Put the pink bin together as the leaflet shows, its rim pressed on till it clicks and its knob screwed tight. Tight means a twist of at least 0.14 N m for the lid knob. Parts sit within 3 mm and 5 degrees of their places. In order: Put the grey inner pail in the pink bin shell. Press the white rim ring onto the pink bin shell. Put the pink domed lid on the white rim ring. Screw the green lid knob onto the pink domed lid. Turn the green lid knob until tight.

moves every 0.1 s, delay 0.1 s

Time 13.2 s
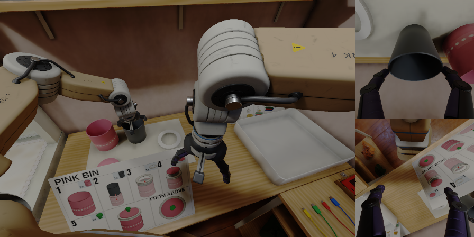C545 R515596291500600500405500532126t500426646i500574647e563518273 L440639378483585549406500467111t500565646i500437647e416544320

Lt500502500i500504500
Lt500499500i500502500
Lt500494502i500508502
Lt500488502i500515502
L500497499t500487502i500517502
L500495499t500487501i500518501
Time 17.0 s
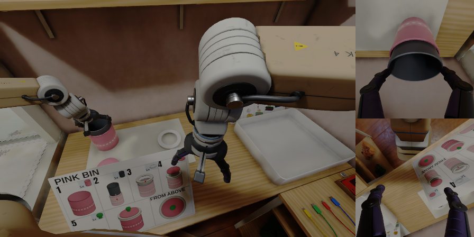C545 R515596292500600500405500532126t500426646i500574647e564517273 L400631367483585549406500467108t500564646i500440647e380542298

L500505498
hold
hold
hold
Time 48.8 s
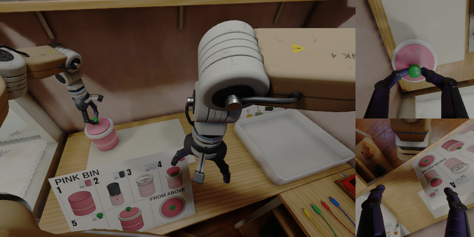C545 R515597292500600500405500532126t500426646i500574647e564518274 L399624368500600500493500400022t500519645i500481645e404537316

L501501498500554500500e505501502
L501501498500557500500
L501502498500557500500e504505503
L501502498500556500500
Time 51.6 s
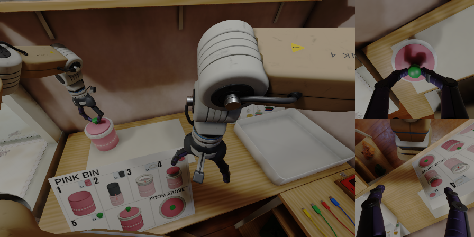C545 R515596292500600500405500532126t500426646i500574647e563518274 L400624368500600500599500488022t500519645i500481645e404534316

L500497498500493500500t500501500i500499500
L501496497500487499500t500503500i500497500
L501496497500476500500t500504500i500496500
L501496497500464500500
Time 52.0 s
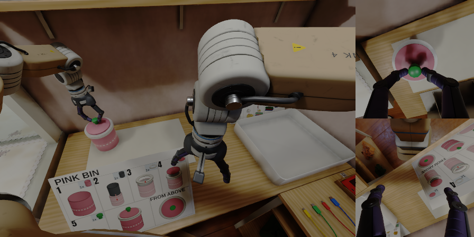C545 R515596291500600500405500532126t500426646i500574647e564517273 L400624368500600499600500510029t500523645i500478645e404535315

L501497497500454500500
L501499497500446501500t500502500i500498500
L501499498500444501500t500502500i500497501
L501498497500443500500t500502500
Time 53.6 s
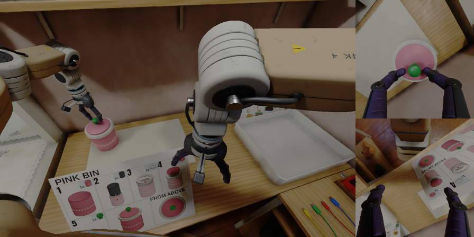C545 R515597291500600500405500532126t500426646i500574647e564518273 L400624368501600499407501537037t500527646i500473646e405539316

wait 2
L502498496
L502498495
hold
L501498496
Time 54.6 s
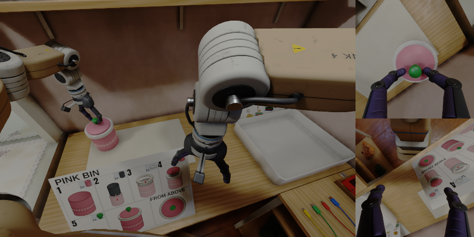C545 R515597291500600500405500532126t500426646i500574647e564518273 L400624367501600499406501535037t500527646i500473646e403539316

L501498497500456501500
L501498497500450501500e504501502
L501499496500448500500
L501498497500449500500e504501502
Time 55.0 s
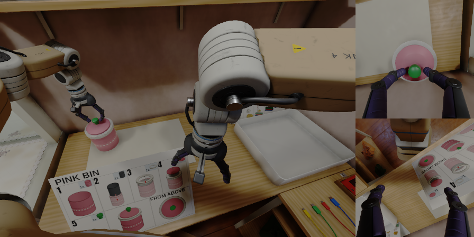C545 R515596291500600500405500532126t500426646i500574647e564518273 L400623367500600500405500468037t500527646i500473646e403539315

L501498497500448500500
L502498497500447500500e504502502
L501499496500447500500
L501498497500448500500e504500501
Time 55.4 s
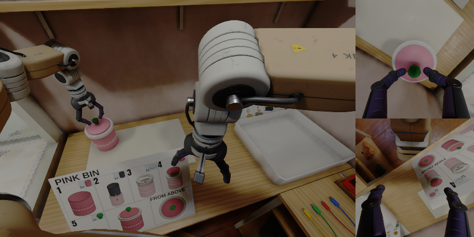C545 R515597291500600500405500532126t500426646i500574647e564518273 L400624367501600500456500410037t500527646i500473646e403540315

L501498497500449500500
L501497497500448500500e504502503
L501498497500447500500e504501501
L501498497500449501500
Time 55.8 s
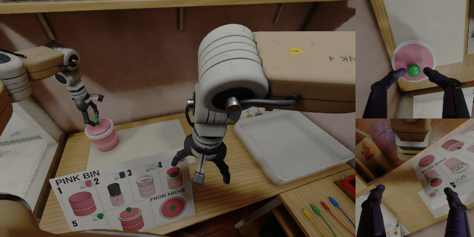C545 R515598291500600500405500532126t500426646i500574647e564518274 L400625367501600500531499405037t500527646i500473646e403540315

L501498497500455500500
L501499497500464500500
L501499497500480500500
L502498496500493500500
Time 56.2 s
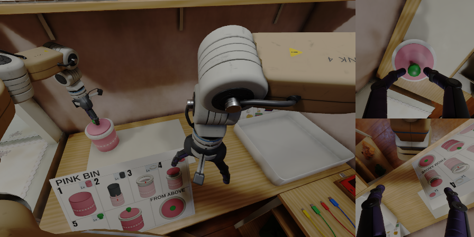C545 R515598291500600500405500532126t500426646i500574647e564518274 L400625367501600500579499439037t500527646i500473646e404542316

L502497497500499500500
L501498497
hold
Lt500496500i500505500
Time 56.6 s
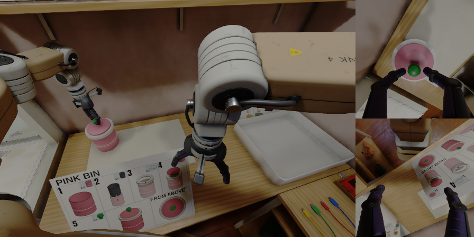C545 R515598291500600500405500532126t500426646i500574647e564518274 L400625367501600499581499441037t500527646i500473646e404542316

L501498498
L501498499500501500500t500496500i500505500
L502498498500502500500t500496500i500505500
L502498497500503500500i500505500
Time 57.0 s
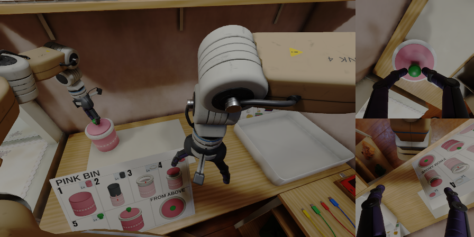C545 R515598291500600500405500532126t500426646i500574647e564518274 L400625368501600499580499441028t500523646i500478646e406542317

L501498496500505500500t500501500i500501500
L501498496501507500500t500488495i500520492e498498500
L501499496501511500500t500474488i500538479e498498500
L501500496500516500500t500464480i500548467e503499501
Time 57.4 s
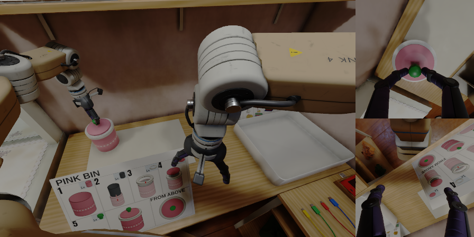C545 R515598291500600500405500532126t500426646i500574647e564519274 L400625368501600500575499433023t500521645i500481646e405542316

L501500497500526500500i500546468
L501501497500536500500i500547468
L501501497501546500500
L501501497501552500500
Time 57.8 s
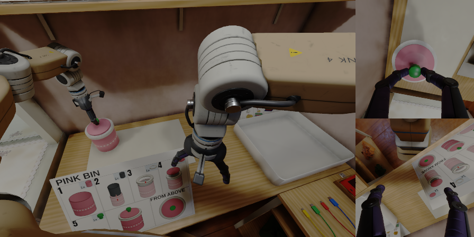C545 R515598292500600500405500532126t500426646i500574647e564518274 L400625368501600499539499408021t500519644i500482645e404540316

L501501497500554500500
L501501497500555500500
L501501497500556500500
L501501497500555500500e503501502
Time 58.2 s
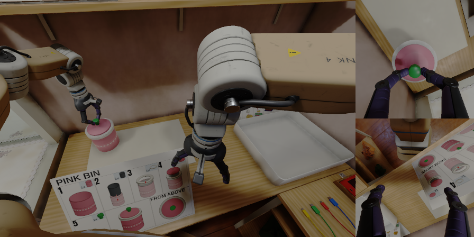C545 R515598292500600500405500532126t500426646i500574647e563518274 L400625368501600500461500408021t500519644i500482645e404537316

L501501498500555500500
L501501498500555500500e504503503
L501501497500555500500e504506502
L500501497500555500500
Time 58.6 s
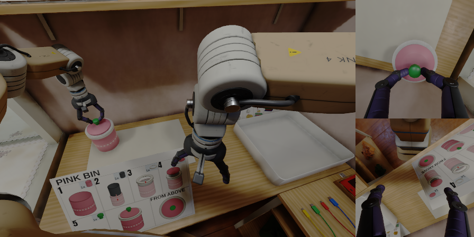C545 R515598292500600500405500532126t500426646i500574647e563518274 L400625368500600500406500466021t500519644i500482645e404537316

L500501497500554500500e503503502
L501501497500556500500
L501501497500556500500e503505503
L501501497500555500500
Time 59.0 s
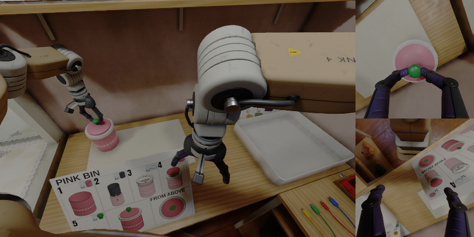C545 R515598292500600500405500532126t500426646i500574647e564518274 L400625368500600500411500545021t500519644i500482645e404537316

L501501497500554499500e503503502
L501501497500555499500e504505502
L501501497500554500500
L501501497500555500500e503504502
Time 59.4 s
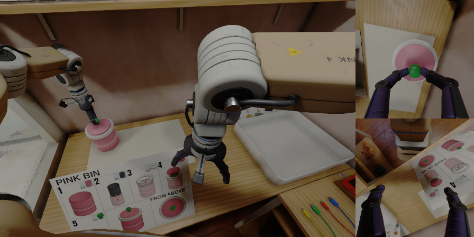C545 R515598292500600500405500532126t500426646i500574647e564518274 L400625368501600499471501596021t500519644i500482645e404537316

L501501496500556500500e503506502
L501501496500556500500e503505502
L501502497500554499500e504503503
L501501497500554499500
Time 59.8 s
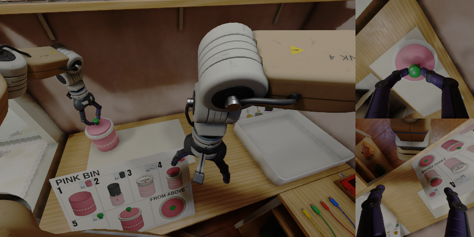C545 R515598292500600500405500532126t500426646i500574647e564518274 L400625368500600499550500586021t500519644i500481645e404537316

L501501497501554500500e501503500
L501501497501554500500
L500502497500546500500
L501501497500536500500
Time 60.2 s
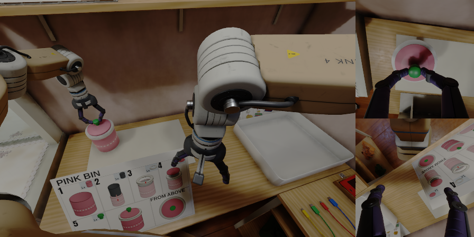C545 R515598292500600500405500532126t500426646i500574647e564519274 L400626368500600500597500525021t500519644i500481645e404537316

L500501497500521500500e503505501
hold
hold
hold
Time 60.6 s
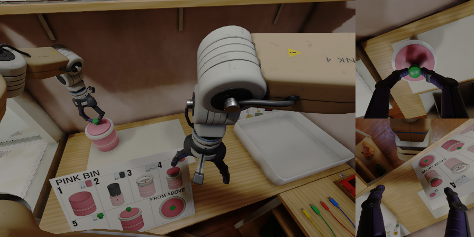C545 R515598292500600500405500532126t500426646i500574647e563518274 L400625368500600500600500499021t500519644i500481645e404536316

L500500497500498500500t500474488i500539478
L501499497500496500500t500491497i500515495
L501498497500492500500t500501500i500499500
L501497497500487500500t500503500i500497500
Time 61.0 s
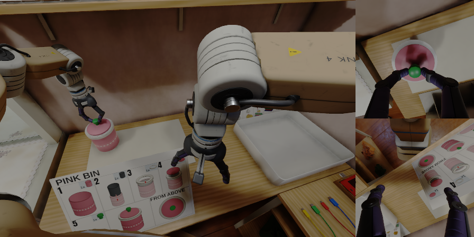C545 R515598292500600500405500532126t500426646i500574647e563518274 L400625368500600500600500503023t500520645i500481646e404536316

L501497497500475500500t500504500i500496500
L501497497500464500500
L501498497500453500500t500501500
L501498497500447500500t500501500i500497500
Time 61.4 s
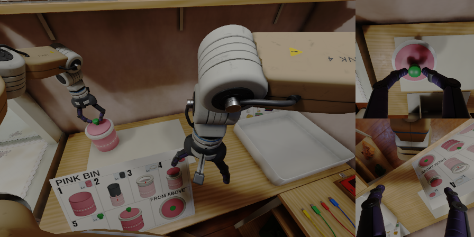C545 R515598291500600500405500532126t500426646i500574647e564518274 L400625368501600500590500544031t500524645i500477646e404538316

L501498496499445500500t500502501
L501498497499444500500
L502498497500444501500t500502501i500498501e504503503
L501499496500444501500e501500501
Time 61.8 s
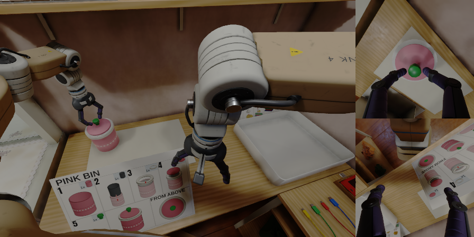C545 R515598291500600500405500532126t500426646i500574647e564518274 L400625368501600499528500596035t500526646i500474646e405540316

L501498496500444500500t500501500e503501502
L501498497500443500500e505503503
L501498497500445501500e505502503
L501498497499443501500e505501502
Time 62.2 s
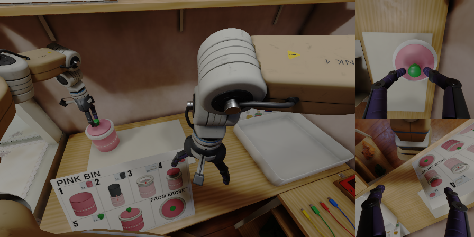C545 R515598291500600500405500532126t500426646i500574647e564519274 L400626368501600500448500586038t500527646i500473647e405541316

L502498497500443500500
L501498496500444500500e503503502
L501498496500443500500e505501503
L501499497500444500500e505501503
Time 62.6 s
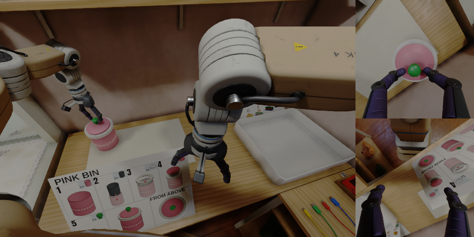C545 R515597291500600500405500532126t500426646i500574647e564518274 L400625368500600500402500517038t500527646i500473647e404540316

L501499497500444500500e504502502
L501498497500444500500e504502502
L501498497500444500500e504502502
L501498497499444500500e506502503
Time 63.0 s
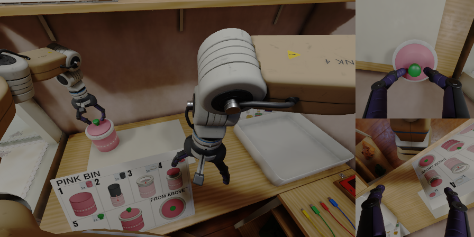C545 R515598291500600500405500532126t500426646i500574647e564519274 L400626368501600500422500438038t500527646i500473647e405541316

L502498496499445500500
L501497496500443501500e502501502
L501498496500443501500e503498501
L501499497500444500500e505501502
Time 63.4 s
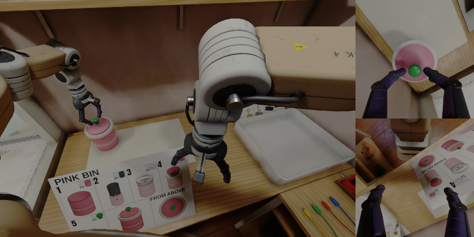C545 R515597291500600500405500532126t500426646i500574647e564518274 L400624368500600500493500400038t500527646i500473647e405540316

L501499497500444500500
L501498497500445500500e505506502
L501498497500452500500
L501498496500464501500
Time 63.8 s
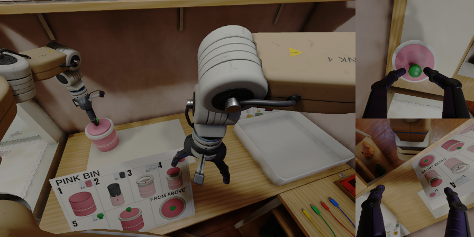C545 R515598291500600500405500532126t500426646i500574647e564518274 L400625368501600499569499427038t500527646i500473647e405541316

L501498496500481501500
L501498496500493500500
hold
hold
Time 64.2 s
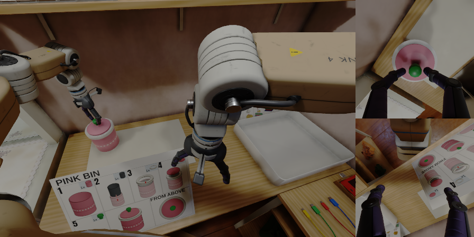C545 R515598291500600500405500532126t500426646i500574647e564518274 L400625368501600499585499447038t500527646i500473647e406542317

L502498497500501500500t500496500i500506499
L503498497500502500500
L503498496500502500500t500496500i500505500
L502498496501503500500t500496500i500504500
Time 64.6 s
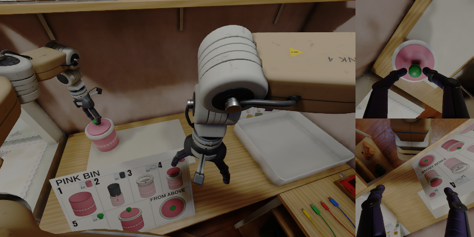C545 R515598291500600500405500532126t500426646i500574647e564518274 L400625368501600499584499445030t500524646i500477646e406542317

L501498496501505500500t500496500i500504500
L501498496500507500500t500496500i500499500
L502499497500511500500t500494498i500510497
L501500497500516500500t500480491i500531485
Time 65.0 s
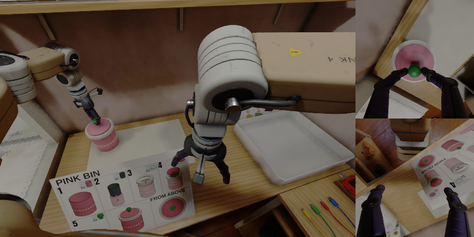C545 R515598291500600500405500532126t500426646i500574647e564518274 L400625368501600499579499438026t500520646i500478647e405542316

L501500496500526500500t500469483i500547470
L501501496500536500500t500473486i500541476
L501500497500546500500t500480491i500533484e502495501
L501500497500552500500t500484493i500527488
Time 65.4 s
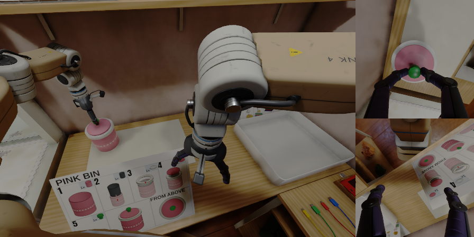C545 R515597291500600500405500532126t500426646i500574647e564519274 L400625368500600499544499410022t500518645i500480645e405540316

L501500496500554500500t500480491i500532484
L501501497500556499500t500477489i500537481
L501500497500555499500t500473486i500541476
L501500497501555500500t500470484i500544472e503501502
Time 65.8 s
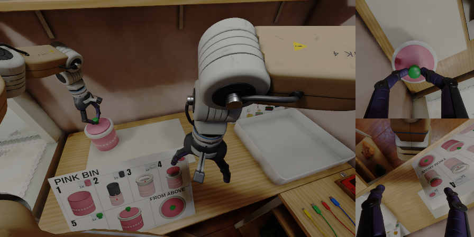C545 R515596292500600500405500532126t500426646i500574647e564517274 L400624368501600499466499406022t500519645i500481646e404536316

L501501497501555500500t500467481i500548468
L501501497500555500500
L501500497500556500500e504506502
L502500498500556499500
